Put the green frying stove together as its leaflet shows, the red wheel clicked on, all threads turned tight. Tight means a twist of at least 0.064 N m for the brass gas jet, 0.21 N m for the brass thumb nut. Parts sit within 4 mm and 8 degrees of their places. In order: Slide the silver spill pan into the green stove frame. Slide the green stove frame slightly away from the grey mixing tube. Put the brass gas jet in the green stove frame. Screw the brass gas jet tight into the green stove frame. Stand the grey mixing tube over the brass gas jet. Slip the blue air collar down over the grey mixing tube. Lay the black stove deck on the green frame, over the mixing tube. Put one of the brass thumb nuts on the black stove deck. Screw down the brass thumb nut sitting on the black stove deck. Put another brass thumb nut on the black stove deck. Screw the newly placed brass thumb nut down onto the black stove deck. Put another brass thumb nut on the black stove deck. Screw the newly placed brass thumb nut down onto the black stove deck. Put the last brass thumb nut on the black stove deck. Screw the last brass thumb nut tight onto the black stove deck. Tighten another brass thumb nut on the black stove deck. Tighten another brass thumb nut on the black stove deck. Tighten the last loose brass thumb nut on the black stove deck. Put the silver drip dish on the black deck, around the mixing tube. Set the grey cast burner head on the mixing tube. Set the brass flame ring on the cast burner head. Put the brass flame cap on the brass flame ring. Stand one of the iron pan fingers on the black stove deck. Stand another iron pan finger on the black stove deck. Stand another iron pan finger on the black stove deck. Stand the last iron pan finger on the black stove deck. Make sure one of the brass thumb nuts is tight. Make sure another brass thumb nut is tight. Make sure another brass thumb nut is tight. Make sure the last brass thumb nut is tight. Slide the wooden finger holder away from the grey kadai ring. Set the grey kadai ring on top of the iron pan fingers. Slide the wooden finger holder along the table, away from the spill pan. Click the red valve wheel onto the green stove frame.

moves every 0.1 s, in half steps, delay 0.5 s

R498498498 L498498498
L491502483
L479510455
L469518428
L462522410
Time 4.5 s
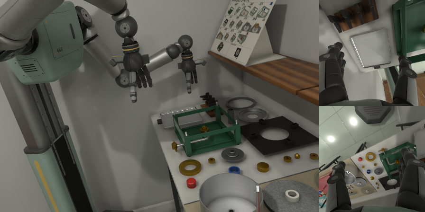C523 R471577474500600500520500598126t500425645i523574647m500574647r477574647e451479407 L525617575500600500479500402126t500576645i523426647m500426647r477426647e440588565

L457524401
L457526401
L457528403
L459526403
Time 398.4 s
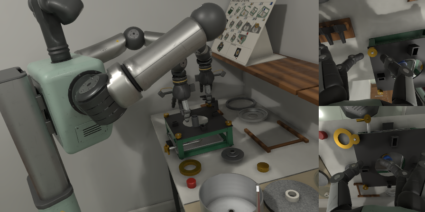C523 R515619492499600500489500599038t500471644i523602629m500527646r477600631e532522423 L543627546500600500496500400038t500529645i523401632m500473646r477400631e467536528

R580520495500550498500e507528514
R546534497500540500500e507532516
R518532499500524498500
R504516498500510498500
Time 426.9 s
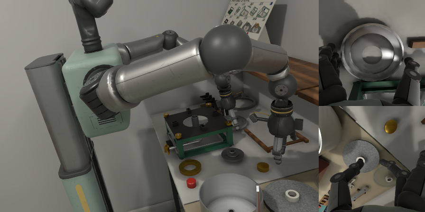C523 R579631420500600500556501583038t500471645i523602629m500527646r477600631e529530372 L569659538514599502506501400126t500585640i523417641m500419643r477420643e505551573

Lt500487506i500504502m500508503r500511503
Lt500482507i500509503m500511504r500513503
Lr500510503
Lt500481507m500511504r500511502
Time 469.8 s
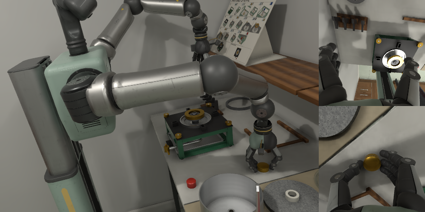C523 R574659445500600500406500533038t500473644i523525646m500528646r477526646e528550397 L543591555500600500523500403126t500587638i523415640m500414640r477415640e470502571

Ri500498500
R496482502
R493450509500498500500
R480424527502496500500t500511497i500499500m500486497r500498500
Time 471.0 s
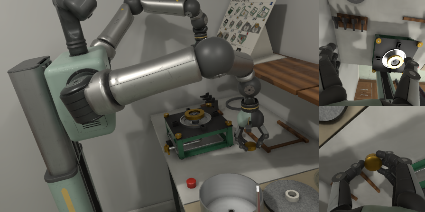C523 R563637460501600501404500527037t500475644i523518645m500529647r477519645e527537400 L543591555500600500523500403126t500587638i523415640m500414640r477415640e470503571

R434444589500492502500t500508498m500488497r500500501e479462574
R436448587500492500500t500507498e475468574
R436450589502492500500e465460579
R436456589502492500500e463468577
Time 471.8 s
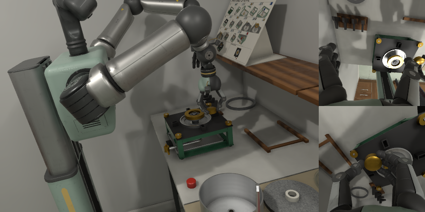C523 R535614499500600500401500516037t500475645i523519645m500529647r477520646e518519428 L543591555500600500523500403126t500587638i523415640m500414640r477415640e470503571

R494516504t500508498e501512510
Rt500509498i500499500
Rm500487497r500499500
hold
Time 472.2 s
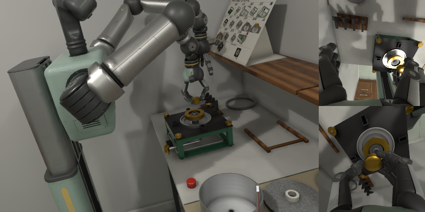C523 R523612515501600499400501508037t500474645i523519645m500529647r477520645e512518443 L543591555500600500523500403126t500587638i523415640m500414640r477415640e470503571

hold
hold
R498498496
hold
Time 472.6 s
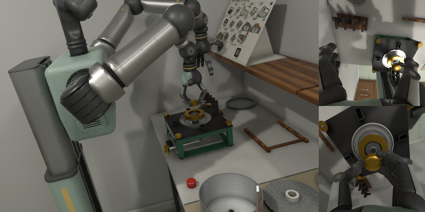C523 R522614516500600500400500508037t500474645i523518645m500529647r477520645e512520444 L543591555500600500523500403126t500587638i523415640m500414640r477415640e470503571

Rt500508498
Ri500501500
hold
R498500496t500507498
R497514490
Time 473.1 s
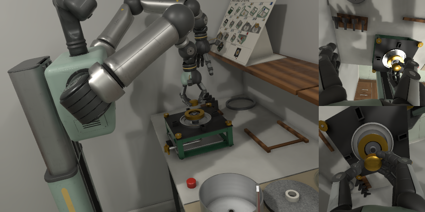C523 R522614516500600500400500508037t500474645i523518645m500529647r477519645e512520444 L543591555500600500523500403126t500587638i523415640m500414640r477415640e470503571

R495528482500500498500
R495532480
R497528482498500498500
R497516488
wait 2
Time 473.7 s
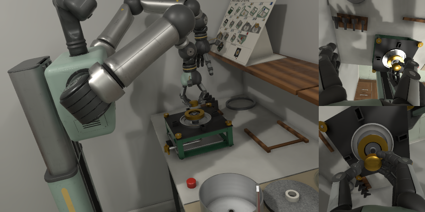C523 R522616515500600500400500508037t500474645i523519645m500529647r477519645e513520444 L543591555500600500523500403126t500587638i523415640m500414640r477415640e470503571

hold
hold
hold
hold
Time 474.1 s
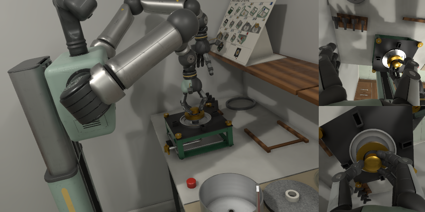C523 R521622512502600499400502508037t500474645i523519645m500529647r477519645e514523443 L543591555500600500523500403126t500587638i523415640m500414640r477415640e470503571

R500498496
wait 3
R496498498
hold
R496500498
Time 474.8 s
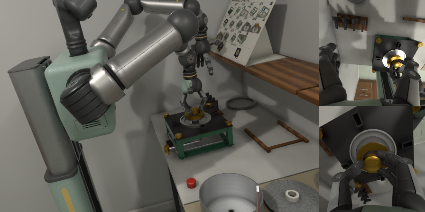C523 R522622512502600499400502508037t500474645i523519645m500529647r477519645e515523443 L543591555500600500523500403126t500587638i523415640m500414640r477415640e470503571

R496502498
R496504498
R498506498
Rt500508498m500489497
R498496498
hold
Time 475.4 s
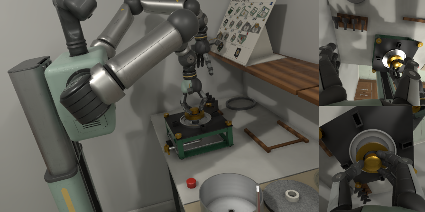C523 R521622512502600499400502508037t500474645i523519645m500529647r477519645e515524443 L543591555500600500523500403126t500587638i523415640m500414640r477415640e470503571

Ri500499500m500487497
hold
hold
hold
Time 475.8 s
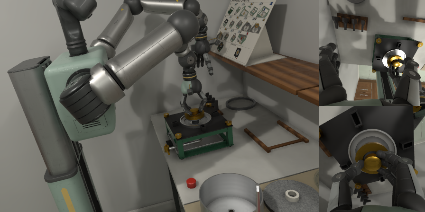C523 R521623512502600499400502508037t500474645i523519645m500528647r477519645e515524443 L543591555500600500523500403126t500587638i523415640m500414640r477415640e470503571

R498498496
R500500496
hold
R498498498
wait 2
R496498498
hold
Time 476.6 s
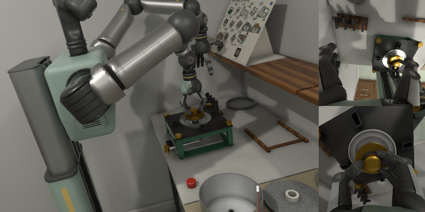C523 R521623512502600499400502508037t500474645i523518645m500528647r477519645e515524443 L543591555500600500523500403126t500587638i523415640m500414640r477415640e470503571

hold
R498498496m500489498
hold
hold
R500498496
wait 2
Rt500508498i500501500m500488497r500501500
hold
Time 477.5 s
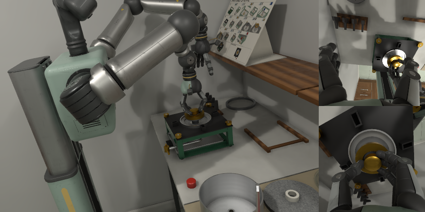C523 R521623512502600499400502508037t500474645i523518645m500528647r477519645e515524443 L543591555500600500523500403126t500587638i523415640m500414640r477415640e470503571

hold
hold
R498498500
hold
hold
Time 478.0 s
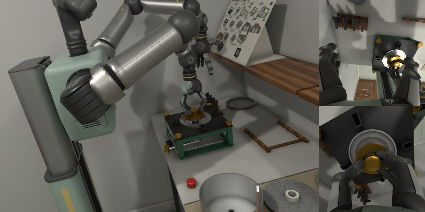C523 R521623512502600499400502508037t500474645i523518645m500528647r477519645e515524443 L543591555500600500523500403126t500587638i523415640m500414640r477415640e470503571

R496498498
hold
R496498498
R496498496
hold
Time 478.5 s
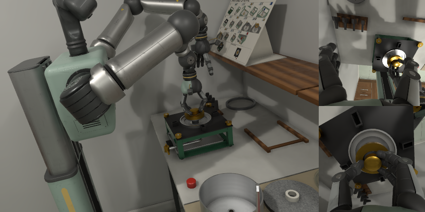C523 R521623512502600499400502508037t500474645i523519645m500528647r477520645e515524443 L543591555500600500523500403126t500587638i523415640m500414640r477415640e470503571

hold
R500498496
hold
R500498496t500509498i500499500m500487497r500499500
hold
R500498498
hold
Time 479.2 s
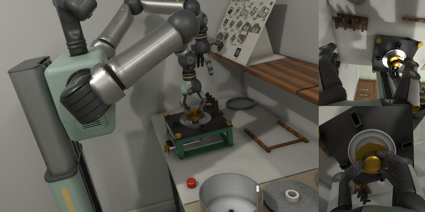C523 R521623512502600499400502508037t500474645i523519645m500528647r477520645e515524443 L543591555500600500523500403126t500587638i523415640m500414640r477415640e470503571

Rt500507498i500501500m500488497r500501500
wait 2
R498500496
R498504496t500508498m500487496r500499500
Ri500499500
R498498498t500509498m500487497
hold
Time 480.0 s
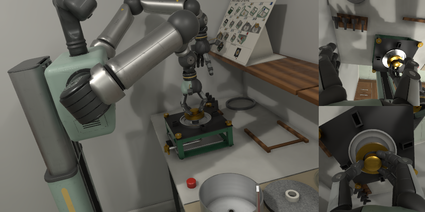C523 R521623512502600499400502508037t500474645i523519645m500528647r477520645e515524443 L543591555500600500523500403126t500587638i523415640m500414640r477415640e470503571

hold
hold
R498498496
hold
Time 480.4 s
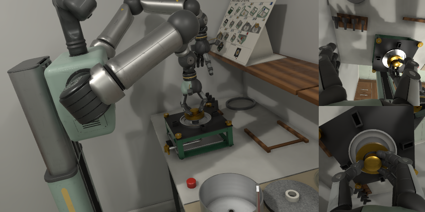C523 R521623512502600499400502508037t500474645i523519645m500528647r477519645e515524443 L543591555500600500523500403126t500587638i523415640m500414640r477415640e470503571

R498496498t500507498i500501500m500487497
R498492498
R500490498
hold
R498496498
hold
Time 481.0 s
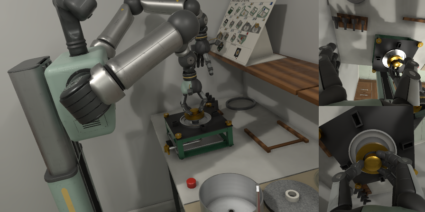C523 R521623512502600499400502508037t500474645i523518645m500529647r477519645e515524443 L543591555500600500523500403126t500587638i523415640m500414640r477415640e470503571

hold
hold
hold
R498500496
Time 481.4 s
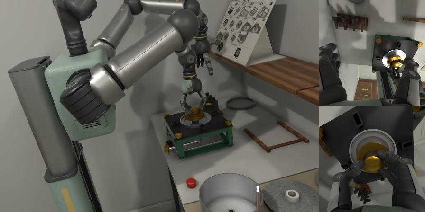C523 R521622512502600499400502508037t500474645i523519645m500529647r477519645e515524443 L543591555500600500523500403126t500587638i523415640m500414640r477415640e470503571

R498502496
R498504498
R498506498
R498504498
R498498498t500508498i500499500
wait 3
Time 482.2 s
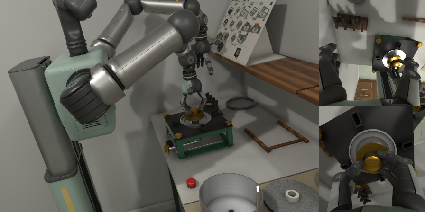C523 R521623512502600499400502508037t500474645i523519645m500529647r477519645e515524443 L543591555500600500523500403126t500587638i523415640m500414640r477415640e470503571

R498498496
hold
Rt500507498m500488497
Rt500503499m500494499
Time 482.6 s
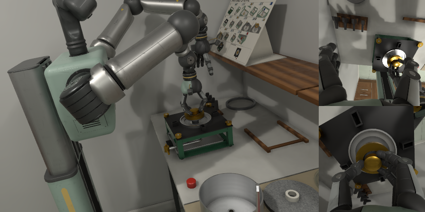C523 R521623512502600499400502508037t500474645i523519645m500529647r477519645e515524443 L543591555500600500523500403126t500587638i523415640m500414640r477415640e470503571

Rt500499500m500501500
Ri500501500r500501500
Rt500499500m500501500
Rt500499500i500502500m500501500r500502500
Rt500498500i500503500m500503500r500503500
